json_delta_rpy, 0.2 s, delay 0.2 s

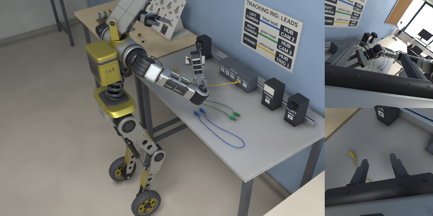R 488 -8 104, 41 62 -67, 82 -57 -3, 52. L 350 104 366, 44 -90 -7, -85 -44 29, 110. Base. Camera -527 -1461 1226, 36 68 -64, 86 -51 -6

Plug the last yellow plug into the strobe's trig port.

{"right": {"position": {"x": -19.0, "y": 43.5, "z": -18.0}, "rotation": {"roll": 1.5, "pitch": -1.2, "yaw": 10.8}, "grip": 0.52}}
